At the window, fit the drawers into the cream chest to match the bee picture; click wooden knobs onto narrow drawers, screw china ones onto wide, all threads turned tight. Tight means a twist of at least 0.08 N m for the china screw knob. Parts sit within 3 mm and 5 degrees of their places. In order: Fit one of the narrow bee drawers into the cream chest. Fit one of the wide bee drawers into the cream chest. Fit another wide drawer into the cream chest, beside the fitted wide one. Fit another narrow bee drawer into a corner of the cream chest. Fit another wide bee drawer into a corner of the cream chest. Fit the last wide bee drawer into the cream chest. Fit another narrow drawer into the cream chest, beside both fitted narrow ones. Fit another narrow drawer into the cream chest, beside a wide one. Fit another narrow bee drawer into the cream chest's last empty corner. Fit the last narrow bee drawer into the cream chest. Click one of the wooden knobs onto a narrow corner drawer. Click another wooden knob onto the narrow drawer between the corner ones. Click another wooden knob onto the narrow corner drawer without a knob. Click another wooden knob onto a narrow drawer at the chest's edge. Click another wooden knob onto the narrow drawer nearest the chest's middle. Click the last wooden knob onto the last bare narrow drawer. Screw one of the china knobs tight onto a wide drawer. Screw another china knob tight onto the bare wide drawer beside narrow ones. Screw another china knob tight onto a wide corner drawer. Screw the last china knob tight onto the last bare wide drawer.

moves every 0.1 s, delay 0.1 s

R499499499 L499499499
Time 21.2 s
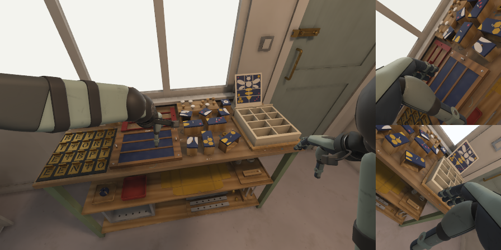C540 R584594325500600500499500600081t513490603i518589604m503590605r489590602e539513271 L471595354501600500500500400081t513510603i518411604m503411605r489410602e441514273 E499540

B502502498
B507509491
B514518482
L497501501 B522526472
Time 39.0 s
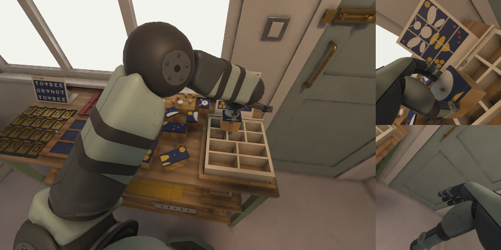C549 R616591277500600500544500590081t513490603i518589604m503590605r489590602e551510249 L540608360499600498484498401049t514491604i519429605m505430605r491464547e485525301 E526549

B508480507
Lt500485499i500507500m500508499 B506487504
Lt500483498 B503493502
hold
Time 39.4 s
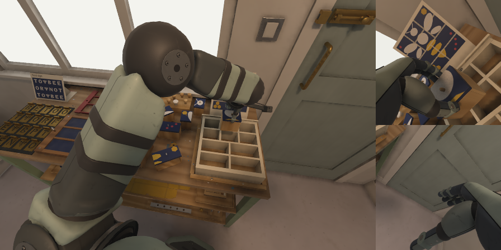C549 R616591277500600500544500590081t513490603i518589604m503590605r489590602e551510249 L539608360499600498484498401049t514492605i519429606m505430605r491464547e485525301 E526549

Lt500481497i499509499m500510498
hold
hold
Lt500482497
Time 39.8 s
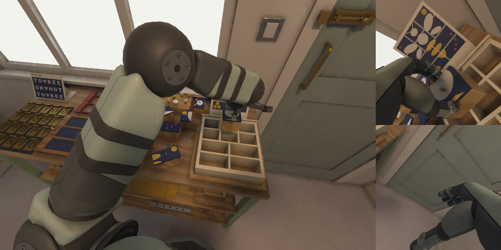C549 R617591277500600500544500590081t513490603i518589604m503590605r489590602e552510249 L540608360499600498484498401049t513491605i519429605m505430605r491464547e486525301 E526549

Lt500483498i500508500m500509499
Lt500484498
Lt500485499i500507500m500508499
hold
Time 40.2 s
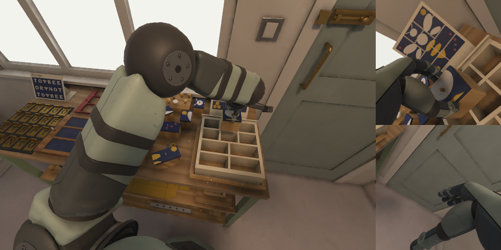C549 R617591277500600500544500590081t513490603i518589604m503590605r489590602e552510249 L540608360499600498484498401049t513491604i519429606m505430606r491464547e486525301 E526549

Lt500484498
L500501498501500501500t501482497i499508499m500509498
L504506492503501503500t501481497i499509499m500510498
L506512487504501504500
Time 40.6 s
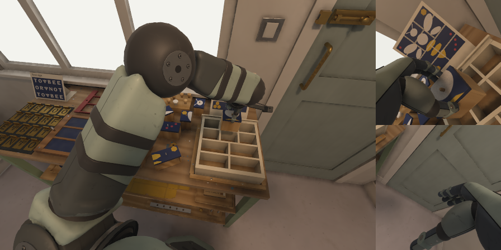C549 R617591277500600500544500590081t513490603i518589604m503590605r489590602e552510249 L540608360499600499484498401049t513491605i520429606m505430606r491464547e487525300 E526549

L506517487504501504500t501483498i499508499
L504517491504501504500t501484498m500509498e514513500
L501510496i500507499m500508498
L499503499t501485499i500506500
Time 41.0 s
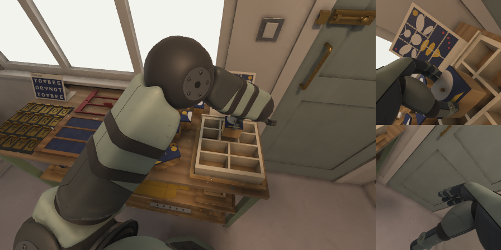C549 R617591277500600500544500590081t513490603i518589604m503590605r489590602e552510249 L542615356493600504482503402049t513491604i519430605m505430605r491464547e493529298 E526549

Lt500486499m500507499
hold
L499500499t501484498i499507500m500508499
L499502499500500501500t501483498i499508500m500509499
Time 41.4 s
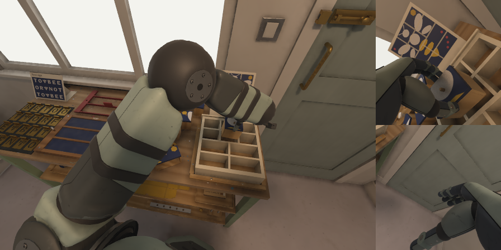C549 R617591277500600500544500590081t513490603i518589604m503590605r489590602e552510249 L543616356492600505482504402049t513491605i520429605m505430605r491464547e493529298 E526549

L499504498501500502500t501482498
L499505498501500502500e505508504
L500505498501500502500e503509506
L500504498e503508505
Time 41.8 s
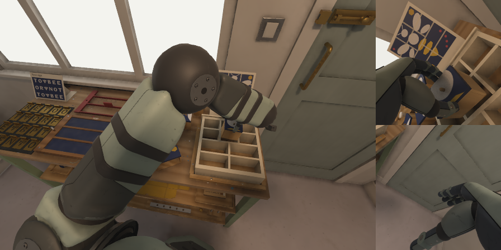C549 R617591277500600500544500590081t513490603i518589604m503590605r489590602e552510249 L543617355490599506482504402049t513491605i519429606m506429606r491464547e494531299 E526549

L499504499501500501500i500509499m500510498e504506503
L500504499t501482497
L501503498
L501501498i499508499
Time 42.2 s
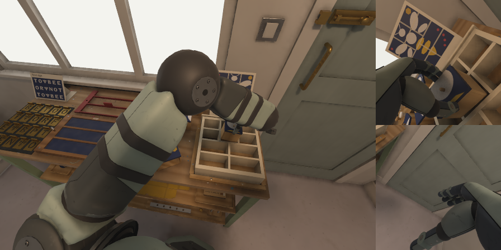C549 R617591277500600500544500590081t513490603i518589604m503590605r489590602e552510249 L543620355488599507482505402049t513491605i520430605m506430606r491464547e495533300 E526549

L501500498t501483498i499507500m499509498
L500501498499500499500t501485499e498505506
L498502499498500498500t501486499i500506500m500508499e493505511
L496502502498499497500e491504513
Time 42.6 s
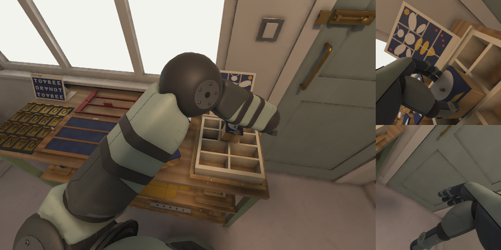C549 R617591277500600500544500590081t513490603i518589604m503590605r489590602e552510249 L544620354489599506482504402049t513491604i519429605m505430605r491464547e496534301 E526549

L495502502497500496500t501485498i500507499e491502511
L495503502496500496500t501483498m500509499
L495504502497500496500
L496505501497500497500m499509498
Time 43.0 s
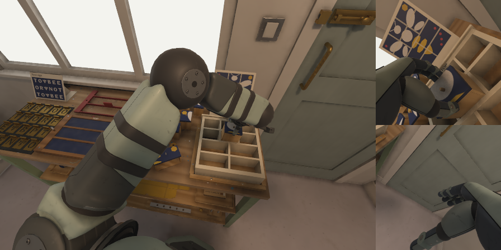C549 R617591277500600500544500590081t513490603i518589604m503590605r489590602e552510249 L543621355493600502482501402049t513491605i520429605m506430606r491464547e492534305 E526549

L496505501498500498500t501484498i499507500
L497505500t501485498m500508498
L498505499500500499500
L498504499
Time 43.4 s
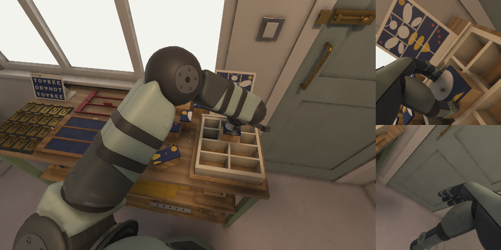C549 R617591277500600500544500590081t513490603i518589604m503590605r489590602e552510249 L542624356496600499482499402049t513491605i520429605m505430605r491464547e490535307 E526549

L498504499t500484498m500509499
L498505499
L498505499
L499505499
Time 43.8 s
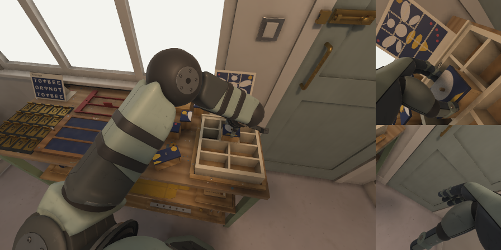C549 R617591277500600500544500590081t513490603i518589604m503590605r489590602e552510249 L542626356497600499482499402049t513491604i520429605m506429605r491464547e490536308 E526549

L499505499
L499505499
L499505499
L499505499
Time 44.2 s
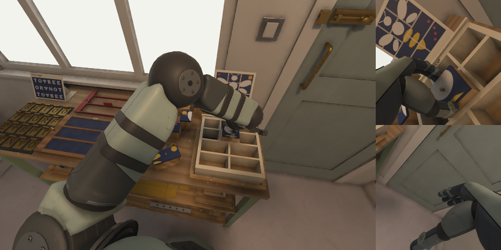C549 R617591277500600500544500590081t513490603i518589604m503590605r489590602e552510249 L542628356497600499483499402049t513491604i520429605m506429606r491464547e490537308 E526549

L498505499
L498504499
L499504499
L499505499
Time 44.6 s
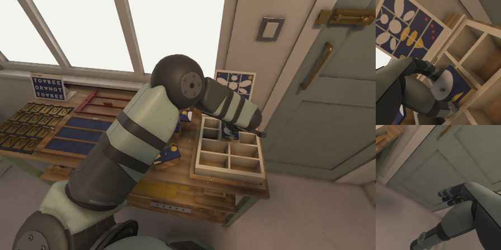C549 R617591277500600500544500590081t513490603i518589604m503590605r489590602e552510249 L542631356497600499483499402049t513491604i520429605m506429606r491464547e491539309 E526549

L499505499
L499505499
L499504499
L499504499
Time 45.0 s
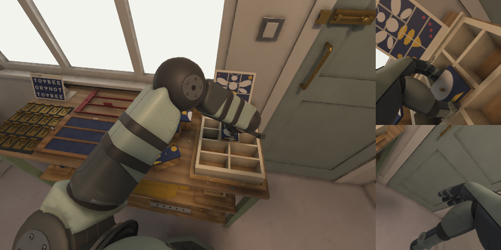C549 R617591277500600500544500590081t513490603i518589604m503590605r489590602e552510249 L542633356497600499483499402049t513491604i520429605m506429606r491464547e492540309 E526549

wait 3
Lt501492499i500504500m500505499
Lt500501500i500501500m500501500
Li500499500m500499500
hold
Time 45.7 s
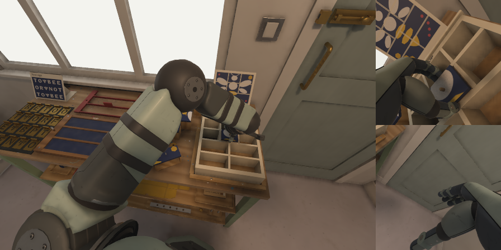C549 R617591277500600500544500590081t513490603i518589604m503590605r489590602e552510249 L542634356497600499483499402051t513492604i520428605m506428606r491464547e492541310 E526549

Lt500501500i500499500m500499500
Li500499500m500499500
Lt500505500i500495500m500495500
Lt500505500i500495500r500501504
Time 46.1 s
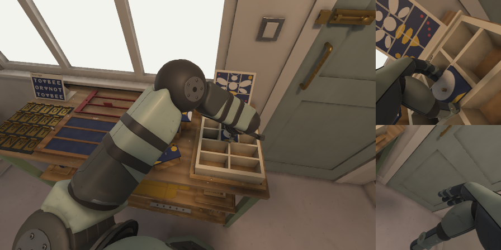C549 R617591277500600500544500590081t513490603i518589604m503590605r489590602e552510249 L542634356497600499482499402054t513493604i520427605m506427606r491464547e492541310 E526549

hold
Li500499500m500499500r500501504
Li500501500r500501504
Lr500501504
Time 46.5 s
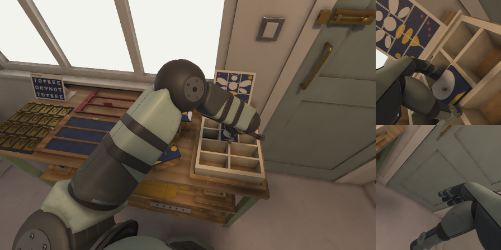C549 R617591277500600500544500590081t513490603i518589604m503590605r489590602e552510249 L542634356497600499483499402063t513498604i520422605m506423606r491465552e492541310 E526549

L497490500
L493476500
L480473503r500500501
L460484507
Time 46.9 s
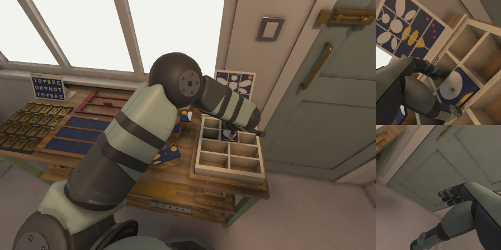C549 R617591277500600500544500590081t513490603i518589604m503590605r489590602e552510249 L540628356497600500482499402062t513498604i520423605m506423606r491466555e490538309 E526549

L445495511
L440500512
L440501511499500499500
L441501511
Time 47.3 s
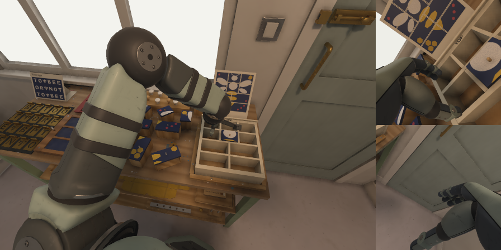C549 R617591277500600500544500590081t513490603i518589604m503590605r489590602e552510249 L519626360497600499482499402062t513498604i520423605m506423606r491466556e475530313 E526549

L441500511500499499500
L442500510e450498507
L441500511
L441501511
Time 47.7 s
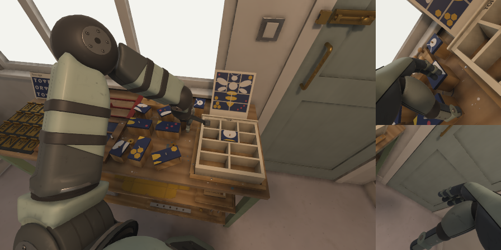C549 R617591277500600500544500590081t513490603i518589604m503590605r489590602e552510249 L492627366499600499483499401062t513498604i520423605m506423606r491466556e449527317 E526549

L442501511
L442500510
L442500510500500499500
L441500510
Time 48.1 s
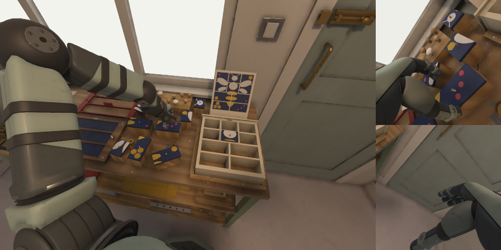C549 R617591277500600500544500590081t513490603i518589604m503590605r489590602e553510249 L472627371499600499483499401062t513498604i520423605m506423606r491466556e434528315 E526549

L442501511
L444500511e460513486
L450500509
L460499507500499500500
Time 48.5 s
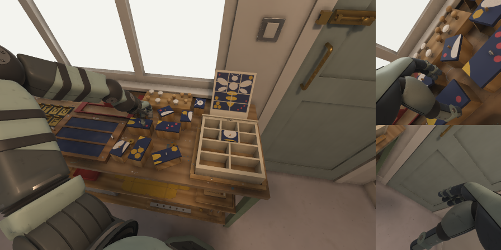C549 R617591277500600500544500590081t513490603i518589604m503590605r489590602e553510249 L448628376500600499483499402062t513498604i520423605m506423606r491466556e415532309 E526549

L474499504
L489499501
hold
hold
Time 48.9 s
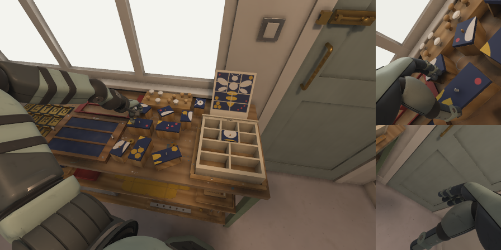C549 R617591278500600500544500590081t513490603i518589604m503590605r489590602e553510249 L439628378500600499483499401062t513498604i520423605m506423606r491466556e408535306 E526549

hold
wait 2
L501498498
hold
hold
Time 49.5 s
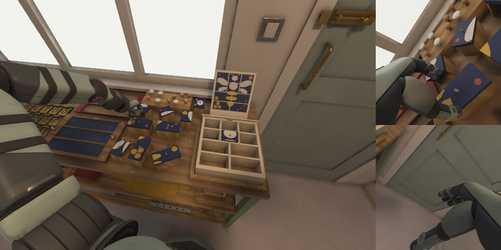C549 R617591277500600500544500590081t513490603i518589604m503590605r489590602e553510249 L440628378500600499483499401062t513498604i520423605m506423606r491466556e408534306 E526549

hold
L502511499501501500500
L504522500
L503525501
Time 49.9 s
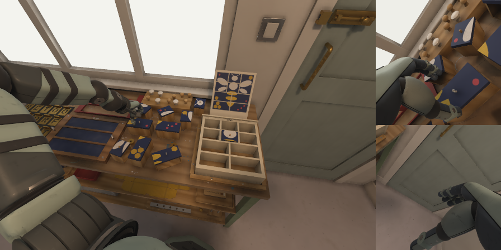C549 R617591278500600500544500590081t513490603i518589604m503590605r489590602e553510249 L440631378500600500483500402062t513498604i520423605m506423606r491466556e408535307 E526549

L502520501
L500511499
L500503498
hold
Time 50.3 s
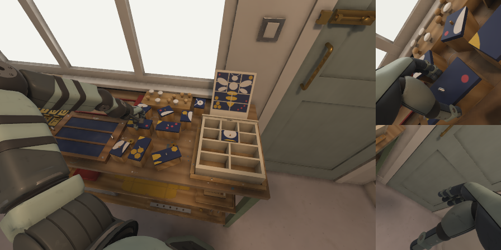C549 R617591277500600500544500590081t513490603i518589604m503590605r489590602e553510249 L441638378500600500483500402062t513498604i520423605m506423606r491466556e409540311 E526549

hold
Lt500498500i500502500m499502500
Lt500494500i500505500m499505500
hold
Lt500495500i500505500m500505500
